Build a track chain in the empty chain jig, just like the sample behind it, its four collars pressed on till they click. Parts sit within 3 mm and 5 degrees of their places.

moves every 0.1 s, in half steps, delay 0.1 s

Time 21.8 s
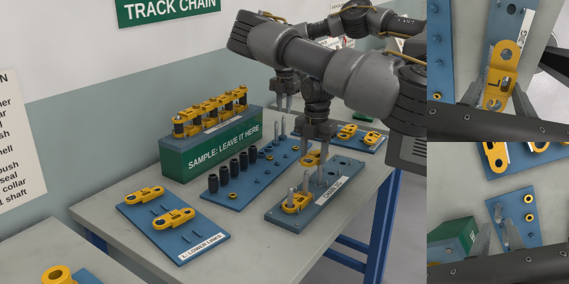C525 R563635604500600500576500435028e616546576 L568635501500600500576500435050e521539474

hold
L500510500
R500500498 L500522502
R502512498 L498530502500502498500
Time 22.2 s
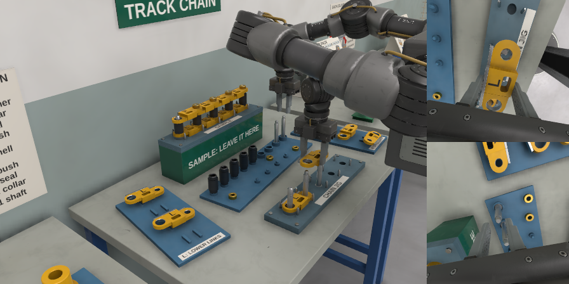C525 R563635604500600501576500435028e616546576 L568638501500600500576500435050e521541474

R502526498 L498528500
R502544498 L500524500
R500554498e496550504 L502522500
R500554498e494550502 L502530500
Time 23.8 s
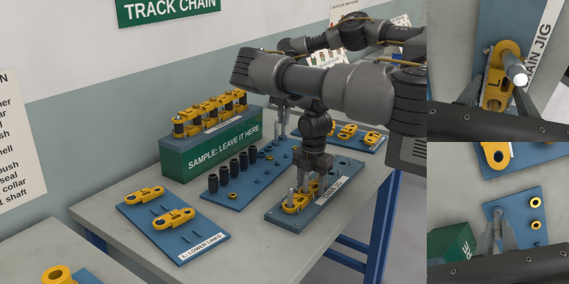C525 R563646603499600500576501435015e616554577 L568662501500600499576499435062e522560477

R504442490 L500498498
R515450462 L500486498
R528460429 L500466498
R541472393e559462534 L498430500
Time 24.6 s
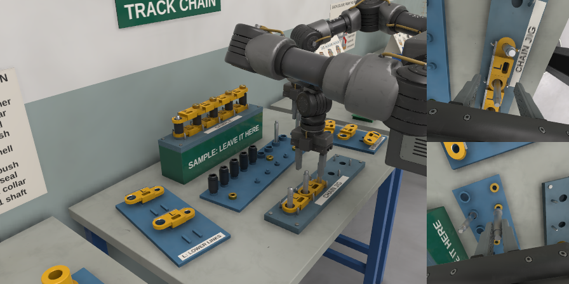C525 R575633573499600501576502435015e630541584 L564639500500600500575500434062e518541471

R552496358 L397426465500506500500
R550498357 L379458460500506500500
R550502359 L371482458500506500500
R550508365 L367506458500506500500
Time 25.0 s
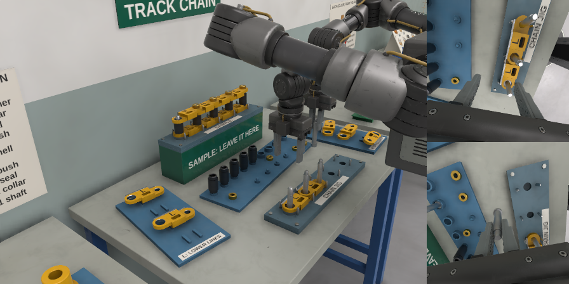C525 R584633547499600501576502435015e627539582 L542629493500600500573500431062e506533452

R546514379e443508464 L367520458500506500500e451512404
R535524411498500498500e449514468 L369532458500508500500
R520532447 L373536458500508502500
R509540476 L375542460500506502500
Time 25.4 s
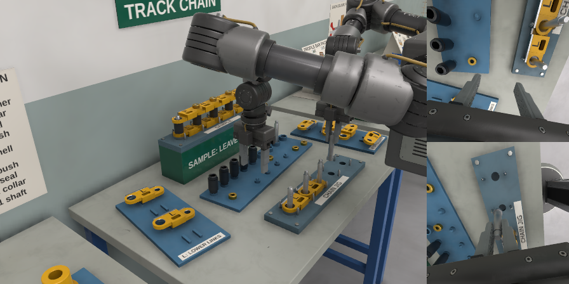C525 R591637529499600501576501435015e618542576 L517634485501600500569500428062e497537435

R504540494 L375546462500506502500
R502528500 L375550462500506502500
R500512500 L377552460500506502500e487532464
L379552462502506502500e491530474
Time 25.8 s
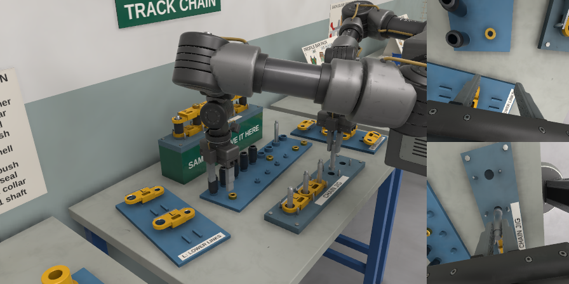C525 R591642528500600500576500435015e617547576 L497642479501600500567499426062e494542426

L379552462502506502500e491542476
L383548464502506502500e493550484
L393540467500506502500e494548492
L419526475e498542498
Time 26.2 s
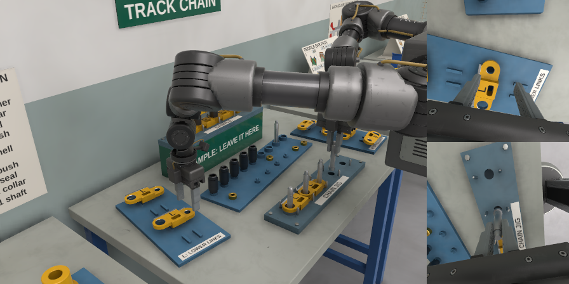C525 R591642528500600500576500435015e617547576 L471653471501600500563500423062e492552421

L446514484
L474506493
hold
hold
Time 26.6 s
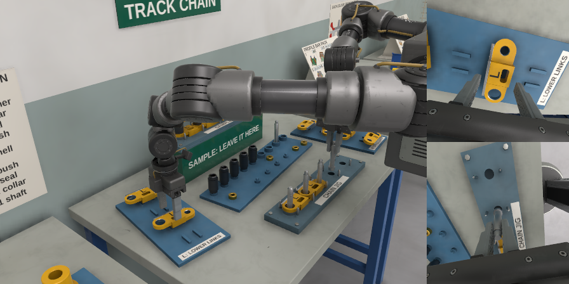C525 R591642528500600500576500435015e617547576 L464655468500600500563500422062e491556421

hold
hold
L502512502
L502524502500500502500
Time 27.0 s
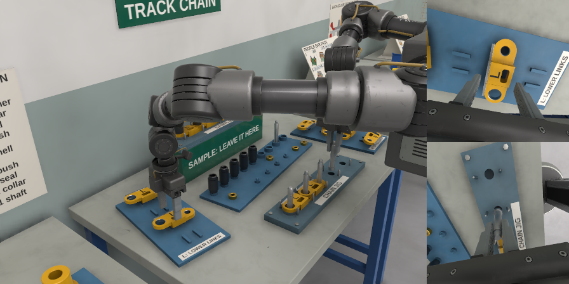C525 R591642528500600500576500435015e617547576 L464655468500600500563501422062e492556421

L502534502
R500500500 L500532500
R500510500 L500522500
R500520500 L500512500500500500460
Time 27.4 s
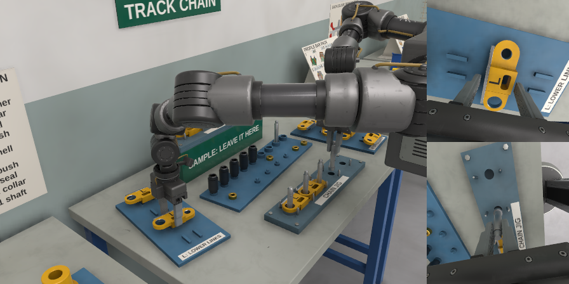C525 R591643528500600500576500435015e617547576 L464661469499600500563501422062e492560423

R502524500 L500504500500500500460
R502522500 L500500500500500500460
R500520500 L500500500500500500460
R500518500 L500500500500500500490
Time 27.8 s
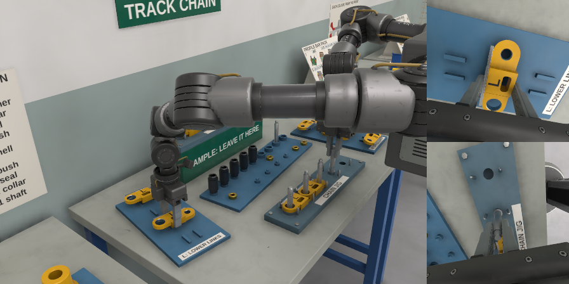C525 R591647528500600500576500435015e616552576 L464662469499600500563501422050e492560423

R500512500 L500500500500500500490
R500508500500500500513 L500498500500500500490
L500486500
L504472502
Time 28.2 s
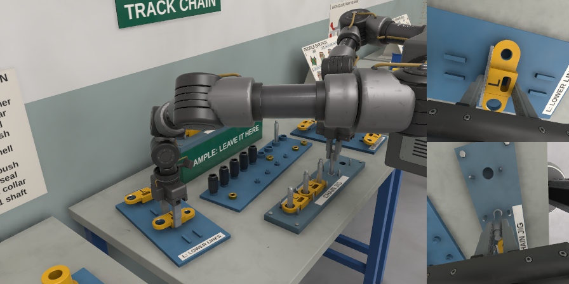C525 R591649528500600500576500435018e616553576 L464662469499600500563500422050e492560423

L522456511502498500500
R502496500 L547448519
R504484498 L579438532500496500500
R502466500 L605436543500496500500e504456508
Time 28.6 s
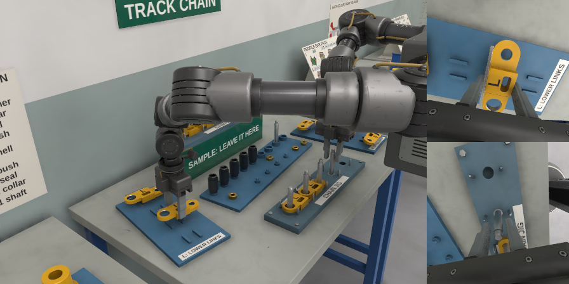C525 R591649528500600500576500435028e616553576 L472653472499600500564501423050e491555421

R502446500 L621440550500494500500
R500434504 L628446552
R491440518e520446509 L630448554500494498500
R479456537e528458515 L628452554500494498500
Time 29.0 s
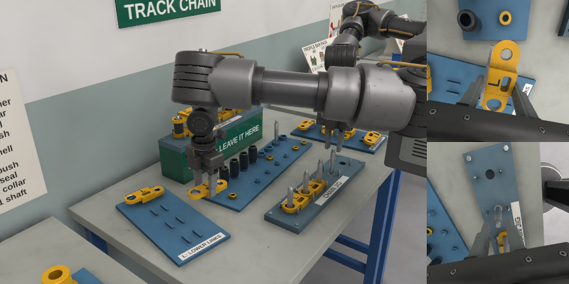C525 R591639528500600500576500435028e617546576 L492644480498600500566501425050e492549424

R460474571e535472521 L630458556500494498500
R445484598e537486521 L632462556500496498500e530462581
R434488616e531492519 L632464558500494498500e539458591
R432492620e518496511 L632468556500494498500e545466595
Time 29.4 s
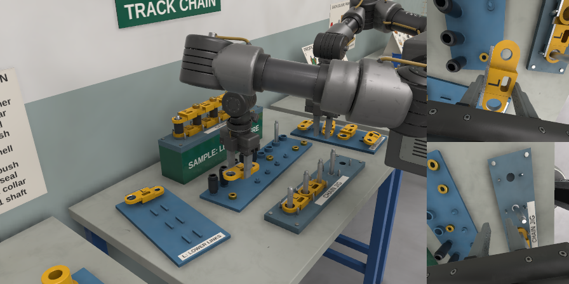C525 R581634545500600500576500435028e624540580 L519636492499600501569501428050e498542440

R430494620e504500502 L634472554500494498500e549480598
R430498620e490502496 L634476552500496498500e557488598
R430502620e476508487 L634482554500494498500e569482602
R430506622e463512477 L634486556500494498500e583472605
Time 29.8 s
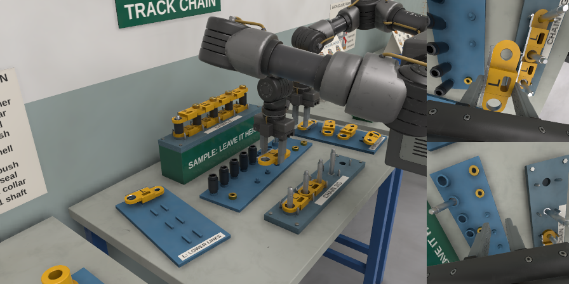C525 R570633565500600499576499435028e625540580 L541632500499600500572501430050e505539454

R432508616 L634492556500494498500e591478601
R439510606 L634500556500494498500e591498595
R454508579 L628510552e591514587
R468506549 L615514546500496498500e590520577
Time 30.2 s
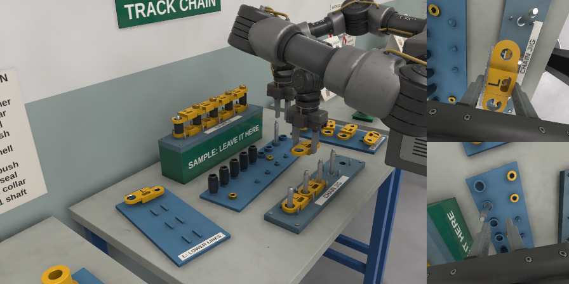C525 R557635588500600499576499435028e613544573 L570632513500600500575500434050e527537478

R483504523 L585514535e568518554
L557510522502498500500e545514533
L530506511502498500500e523508517
Le510502506
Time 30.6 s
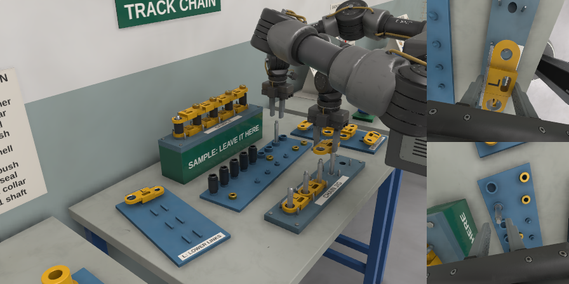C525 R555635592500600500576500435028e610546571 L583635518500600500576500435050e537540486

hold
hold
hold
hold
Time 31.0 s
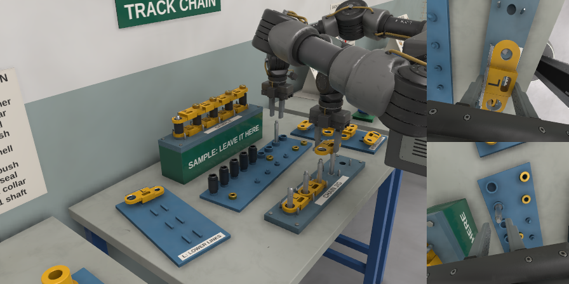C525 R555635591500600500576500435028e611546571 L583635518500600500576500435050e537540486

hold
L500496498
hold
L500496498
hold
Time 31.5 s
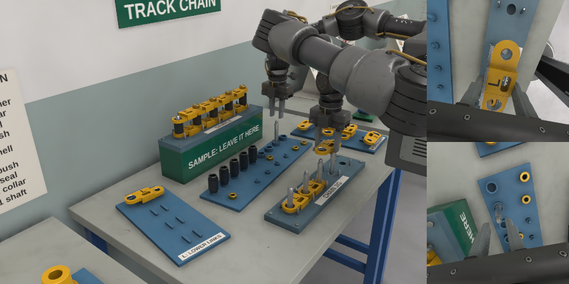C525 R555635591500600500576500435028e611546571 L583635518500600500576500435050e537540486

hold
L500508500
R502502498 L500522502
R502512498 L500532502502500498500
R502526498 L500530502
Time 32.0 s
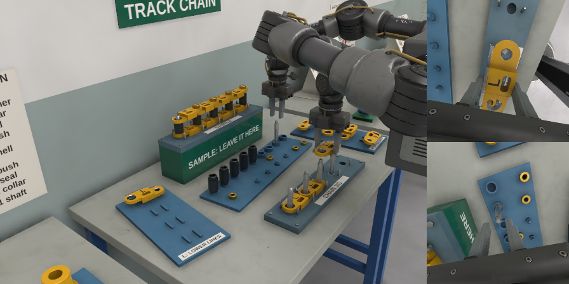C525 R555635591500600500576500435028e611546571 L583638518500600500576500435050e537543487

R502544498 L500524500
R500556498 L500522500
R500552498 L502530500
R500540500 L502540500
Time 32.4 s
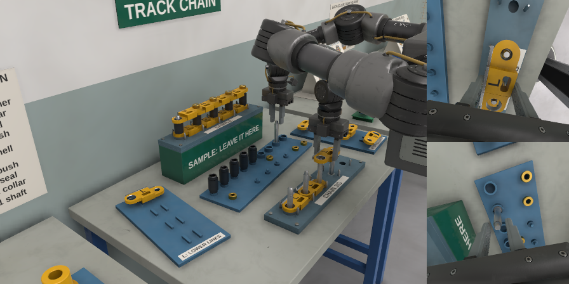C525 R555643591500600500576500435028e610551571 L583643518501600501576500435050e537546487

R502522500 L500552498
R502512500500500500472e500506502 L502556498e508540508
Re500500498 L502554498e510536506
L502542500
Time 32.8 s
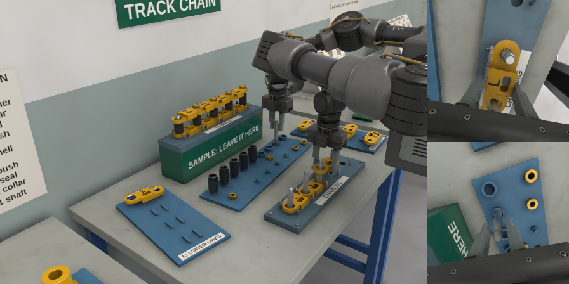C525 R555649591500600500576500435025e609555571 L583654518501600500576500435050e538556489

R500498498 L500532500
L500526498
L502516498
R500494498 L500510498500500500512
